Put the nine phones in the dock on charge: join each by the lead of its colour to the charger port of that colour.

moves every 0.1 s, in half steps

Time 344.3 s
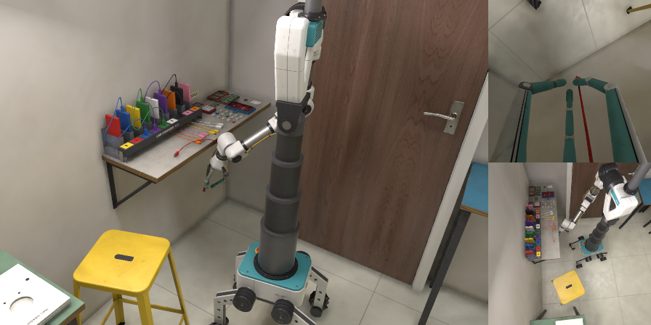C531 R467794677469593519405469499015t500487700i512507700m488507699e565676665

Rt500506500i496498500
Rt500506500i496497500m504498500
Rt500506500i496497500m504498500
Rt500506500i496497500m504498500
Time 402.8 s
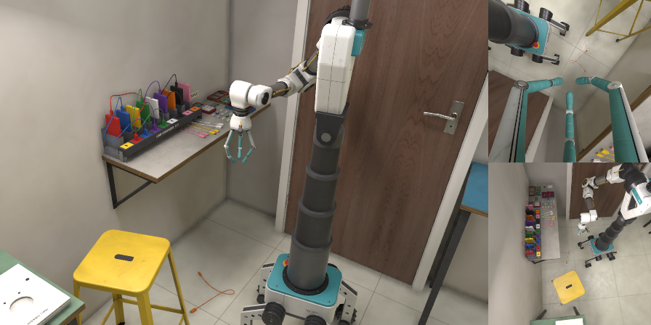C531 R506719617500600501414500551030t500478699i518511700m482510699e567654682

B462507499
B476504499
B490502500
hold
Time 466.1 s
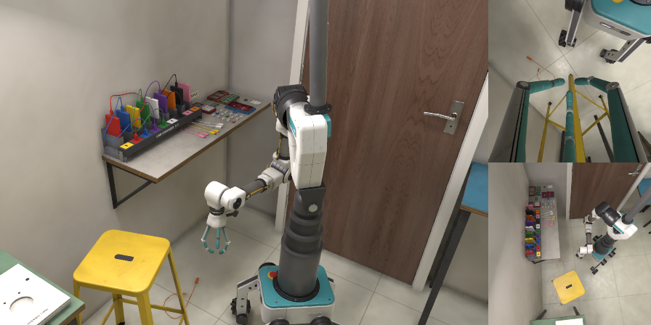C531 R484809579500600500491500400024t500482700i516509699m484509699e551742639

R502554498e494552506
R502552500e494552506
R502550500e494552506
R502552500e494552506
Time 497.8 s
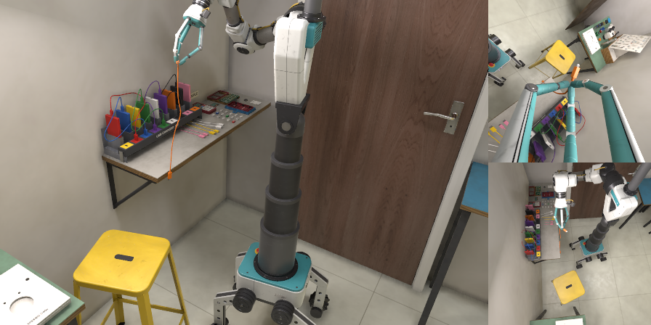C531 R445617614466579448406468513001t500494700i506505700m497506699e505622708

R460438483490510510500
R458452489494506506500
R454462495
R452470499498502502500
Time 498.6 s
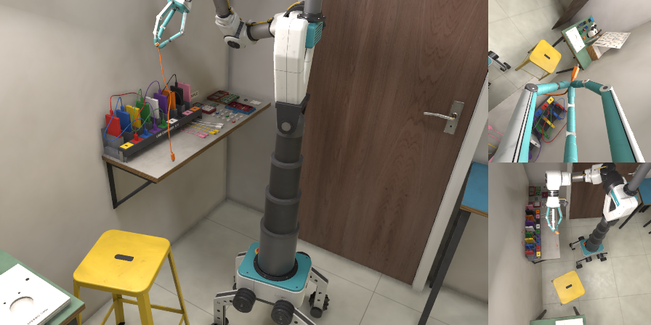C531 R429604614460574446408465519001t500494700i506505700m497506699e496615703

R452490507
R458494505
R462498507
R462500507
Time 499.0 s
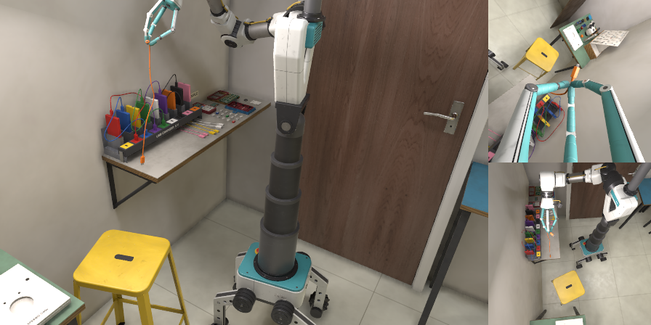C531 R421603616460574446408465519001t500494700i506505700m497506699e493614701

R464504507
R462506507
R464506507
R464506509
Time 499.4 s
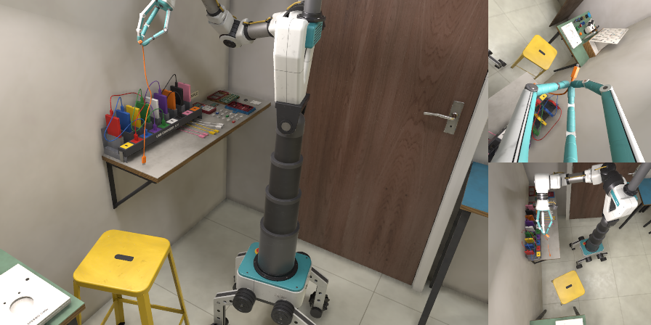C531 R414604617460574446408465519001t500494700i506505700m497506699e492614700

R466508511
R470510511
R480508508
hold
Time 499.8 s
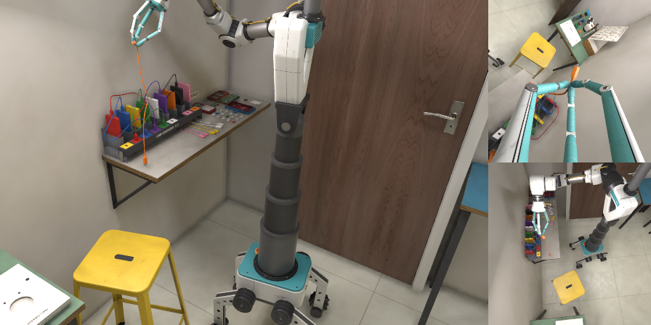C531 R409606620460574446408465519001t500494700i506505700m497506699e491614699

R498500498
hold
hold
hold
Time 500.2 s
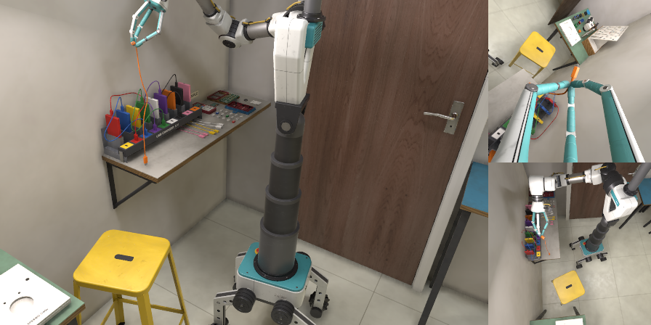C531 R408606620460574446408465519001t500494700i506505700m497506699e491614699

hold
R504498494
hold
R502500494
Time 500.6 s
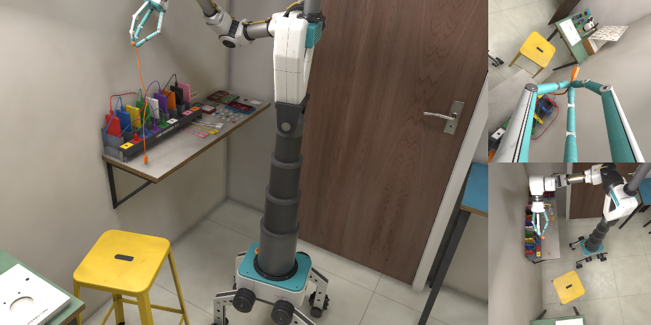C531 R408606620460574446409465519001t500494700i506505700m497506699e491614699

hold
hold
hold
hold
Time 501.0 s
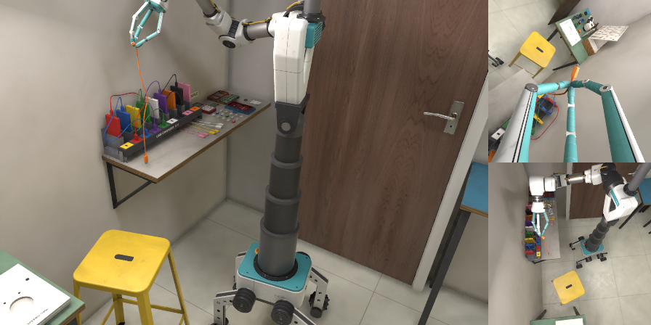C531 R408606620460574446409465519001t500494700i506505700m497506699e491614699

hold
hold
hold
R500514506502502498500
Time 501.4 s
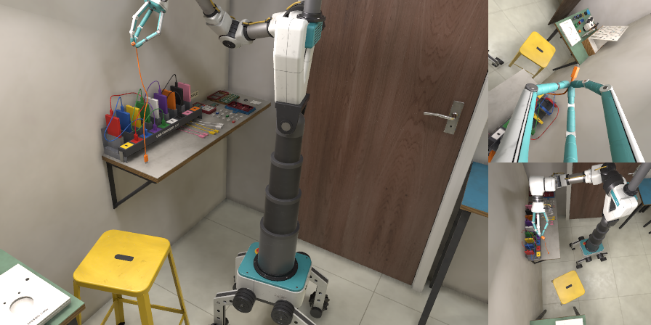C531 R408606620460574446408465519001t500494700i506505700m497506699e491614699

R500530518502502496500
R503548528504502496500
R509556532504504496500
R513560534504504494500
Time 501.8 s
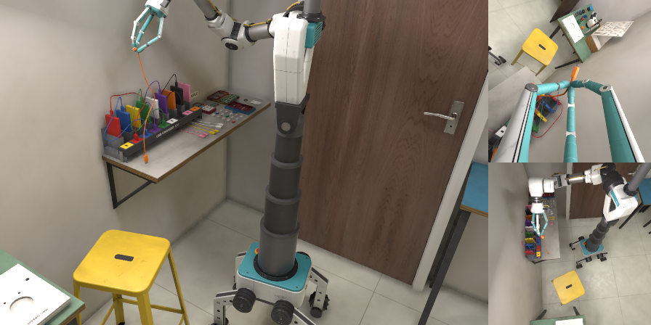C531 R409613624461576448408466520001t500494700i506505700m497506699e495617701

R515560532504504494500
R515562534504504494500
R515562534506504494500
R517560534506504494500
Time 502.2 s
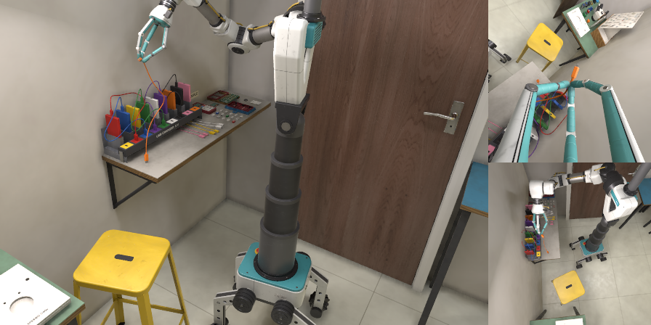C531 R411623630462578450407469522001t500494700i506505700m497506699e501622704

R519558534508502494500
R521560539508502496500
R523562541510502496500
R527564547514502496500
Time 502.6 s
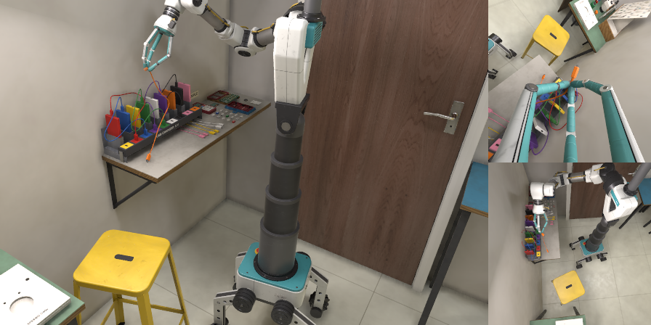C531 R414635638464581455407471522001t500494700i506505700m498506699e508626708

R529564547516500496500
R531562549518500496500
R533564551518498494500
R533562551518498494500
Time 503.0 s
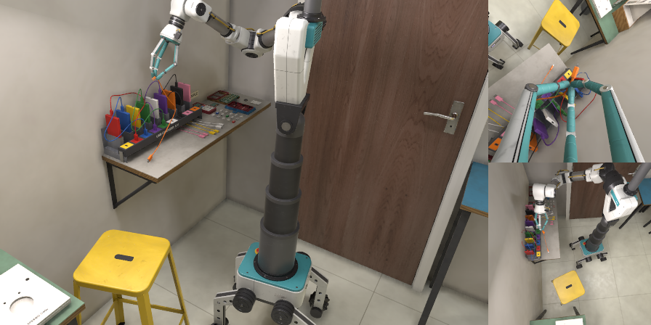C531 R419646647466586463406471519001t500494700i506505700m498506699e515628712

R535562551518498496500
R533562551520500496500
R533562551520500496500
R533566547520498496500
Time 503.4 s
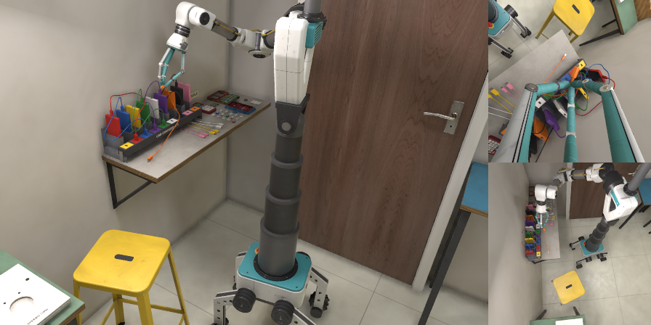C531 R425658657468591472405471515001t500494700i506505700m498506699e523629715

R531570541520496494500
R529574531520494494500
R526576517518492492500
R520580500518490490500
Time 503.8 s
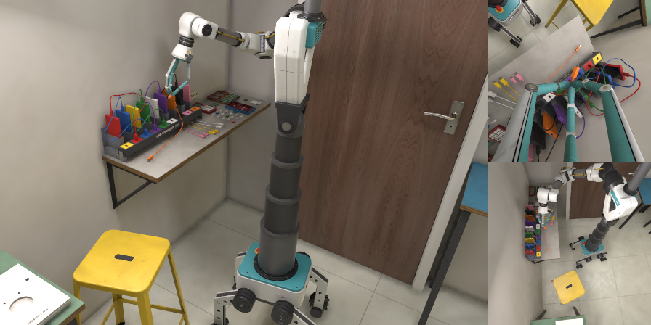C531 R430669663471594480404473510001t500494700i506505700m498506699e528631716

R514580486518488490500
R509580472516486488500
R507580466514486488500
R505578462514486488500
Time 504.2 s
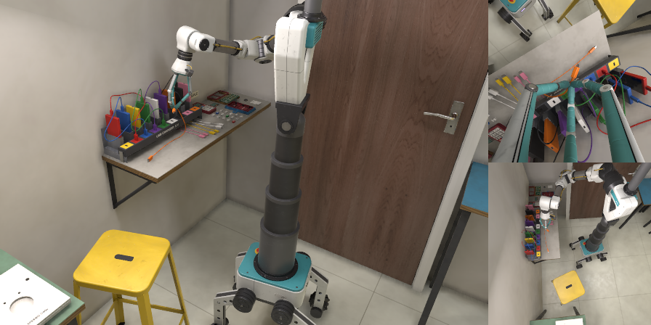C531 R433685661479597488402479500001t500494700i506505700m498506699e525635712

R507578462514486488500
R505574460512488488500
R505572460510490490500
R503568460508492490500
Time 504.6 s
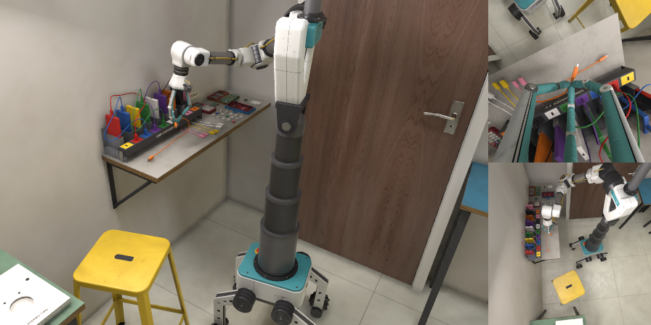C531 R434696656486599493401485492001t500494700i506505700m498506699e520640706

R503566460508494490500
R501564460506494488500
R499564458506496488500
R499564458504498488500
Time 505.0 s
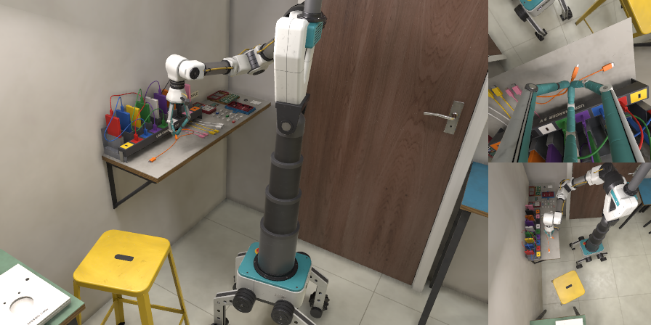C531 R434708650493600497401492487001t500494700i506505700m498506699e516644699

R501562458504498490500
R501554460504500492500
R503544464
R503536466502500496500
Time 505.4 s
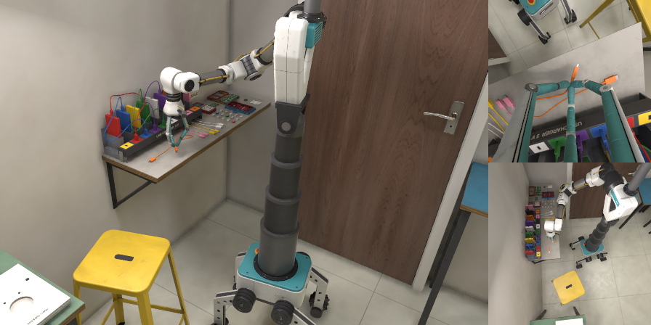C531 R434719643499600500401499487001t500494700i506505700m498506699e512648692

R503530468
R503526468
R503522472
R502514480
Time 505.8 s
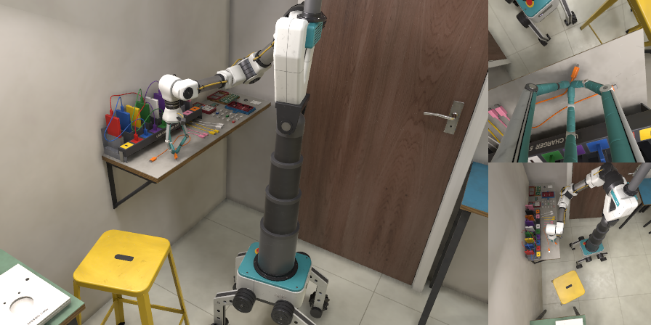C531 R435725638500600500401500486001t500494700i506505700m498506699e511650688

R502506486
R502502494
hold
hold
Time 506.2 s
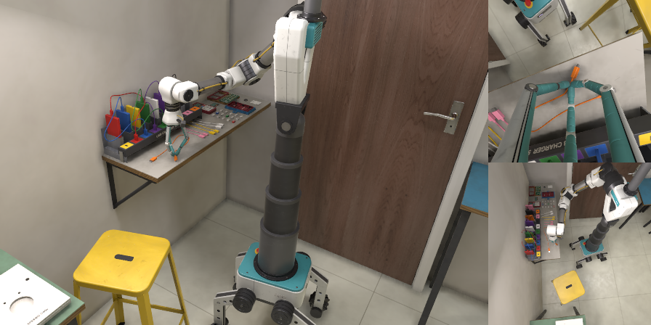C531 R435726637500600500401500486001t500494700i506505700m498506699e511651687

hold
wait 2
R500498500
hold
hold
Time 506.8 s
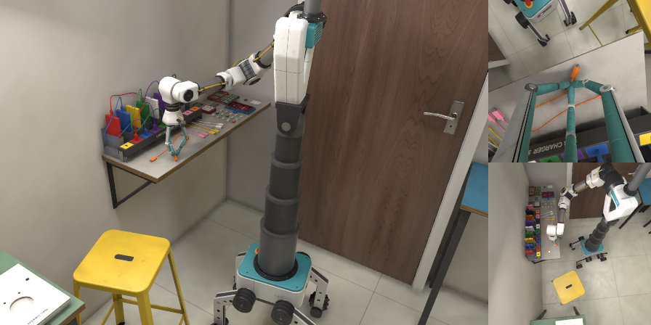C531 R435726637500600500401500486001t500494700i506505700m498506699e511651687

hold
hold
hold
R498498498502508492500
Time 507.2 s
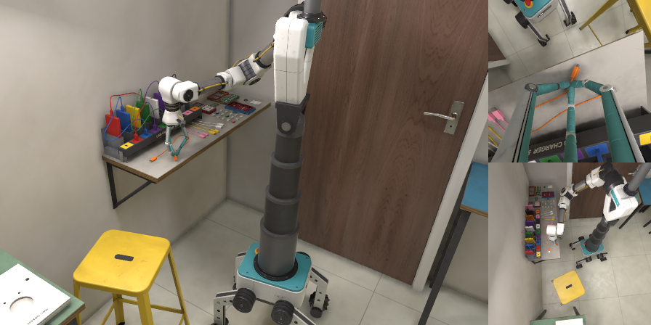C531 R435726637500600500401500486001t500494700i506505700m498506699e511651687

R494498498502516480500
R488500498505526466500
R482500498505532458500
R482500498505536454500
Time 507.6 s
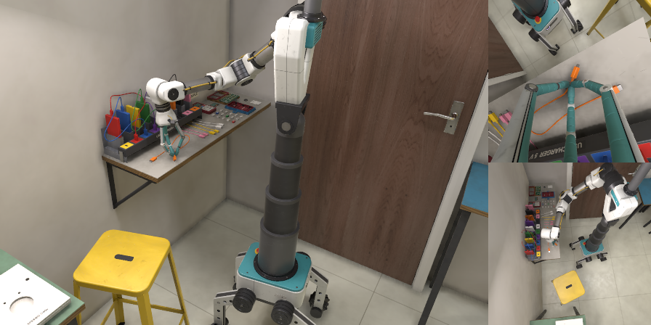C531 R434726637520598501402520502001t500494700i506505700m498506699e503649680

R486500498505534456500
R490500500505528464500
R494502498505520474500t500510496
R498500500502512486500t500506497i493494496m503494497
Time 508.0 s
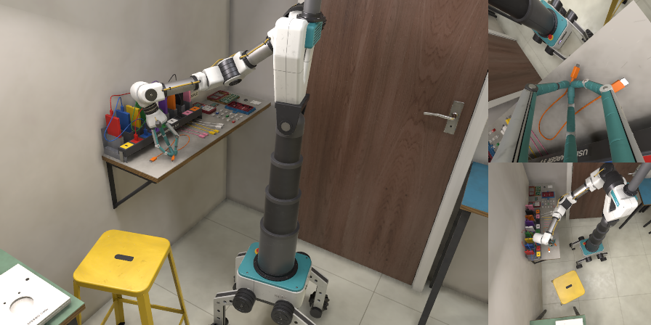C531 R433726637539592498410539517001t500493700i506505700m498505699e492645669

Rt500498498i501499498m496498499
Rt500494499i505502499m491501500
R502498498t500494500i506502500m490502501
Rt500495501m490503502
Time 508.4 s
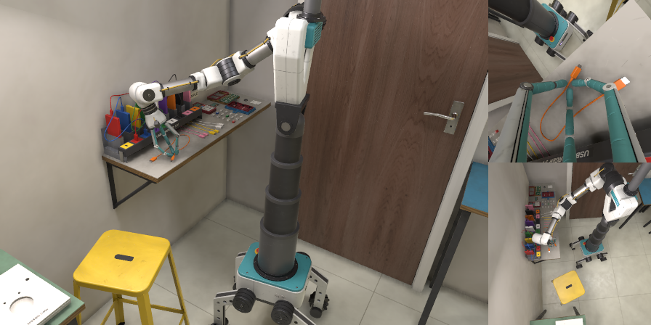C531 R433726637540591498410540519013t500487699i511506699m489506699e490644667

Rm497501501
Rt500499500
Rt500501500m501500500
hold
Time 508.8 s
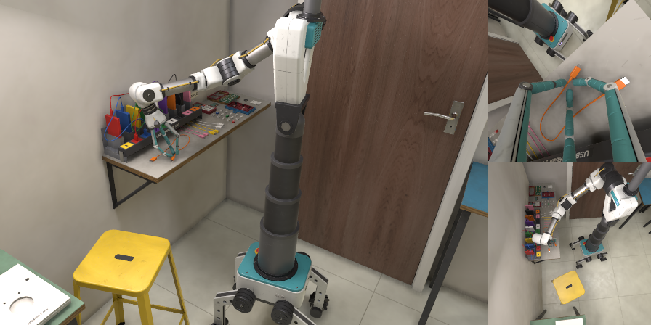C531 R433727637540592498410540519016t500486700i512507699m487507700e490644667

hold
hold
hold
hold
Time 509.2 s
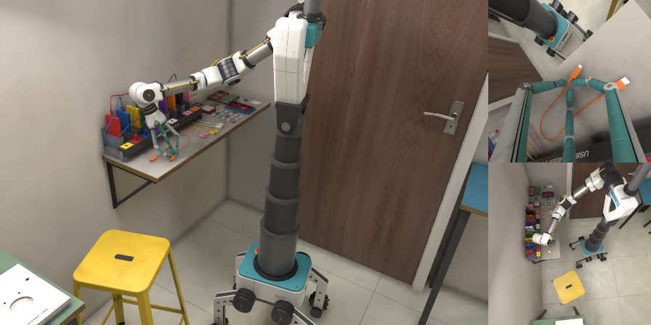C531 R433727637540592498410540519016t500486700i512507699m487507700e490644667

hold
hold
hold
hold
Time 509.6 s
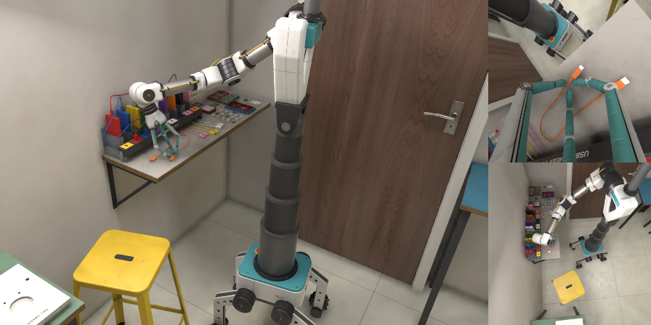C531 R433727637540592498410540519016t500486700i512507699m487507700e490644667

hold
hold
hold
hold
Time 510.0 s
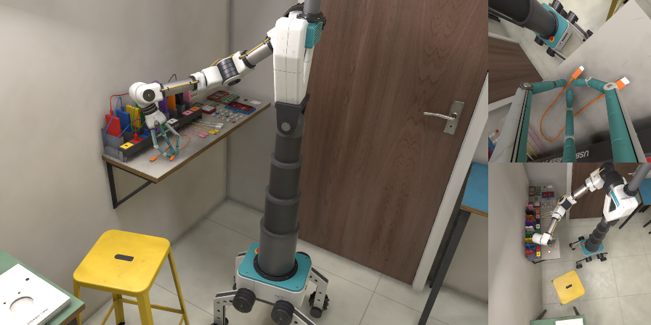C531 R433727637540592498410540519016t500486700i512507699m487507700e490644667

hold
hold
hold
hold
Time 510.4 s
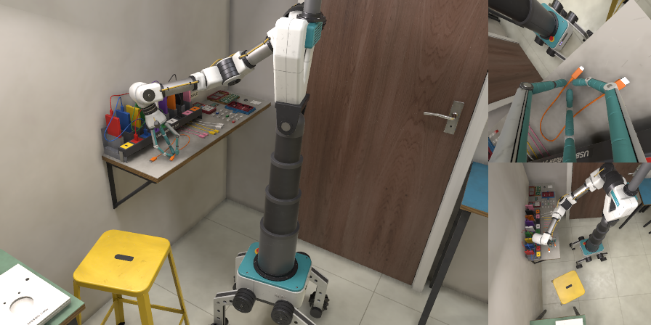C531 R433727637540592498410540519016t500486700i512507699m487507700e490644667

hold
hold
R502498498496498504500
R504496500492498510500
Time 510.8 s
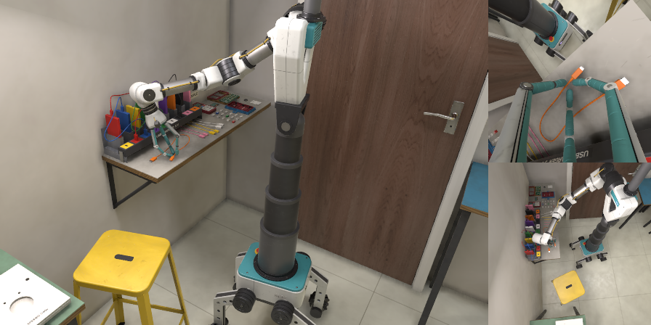C531 R433727637539592497410539518016t500486700i512507699m487507700e491644667

R506496500484496518500
R508496500477494523500e550518565
R508496502473492527500
R508496502471492529500
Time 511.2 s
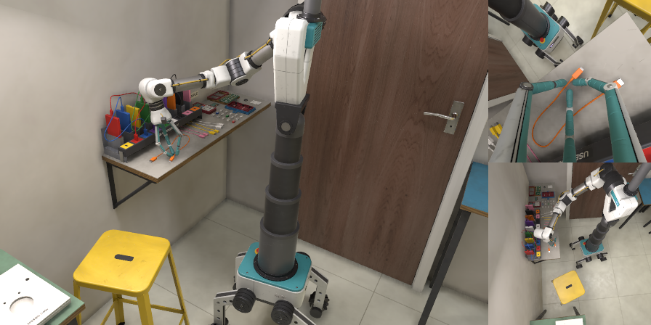C531 R433727637527595486405528510016t500486700i512507699m487507700e498647677

R510496502469492531500
R510496502469492531500
R508496502469492531500
R508496500469492531500
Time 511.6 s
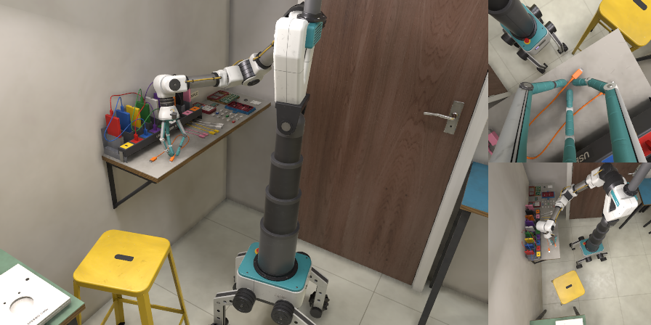C531 R433726636510595470401511502016t500486700i512507699m487507700e511651687

R508498500469492531500
R510500500467492531500
R510502500467492533500
R508504500469492533500
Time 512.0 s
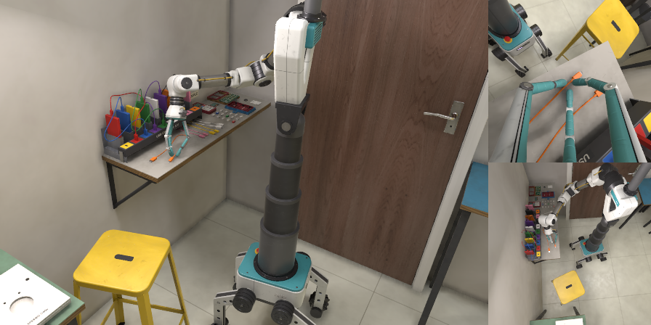C531 R434726636495588453400492497016t500486700i512507699m487507700e524654694

R508506498469492533500
R508506498469492531500
R508506498471492529500
R508504498473494527500
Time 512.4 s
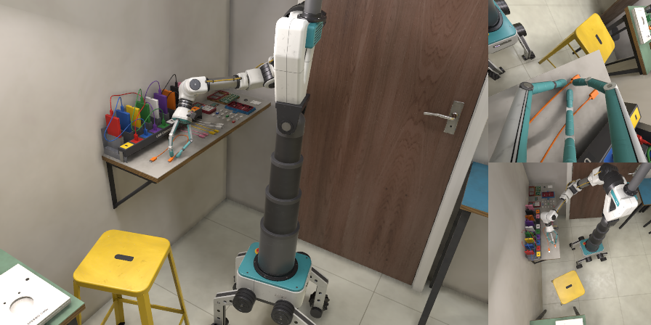C531 R434727635482577438404474495016t500486700i512507699m487507700e535656697

R506504498477496523500
R506504498484496518500
R504502498490498512500
hold
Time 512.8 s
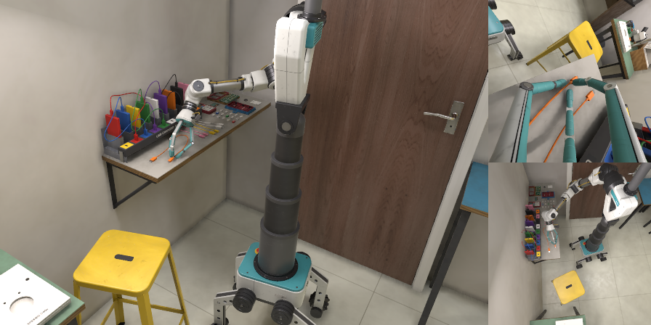C531 R434727634476568431407464496015t500486700i512507699m487507700e540658697

hold
hold
hold
R502498500494504502500
R504498500488510504500t500499499
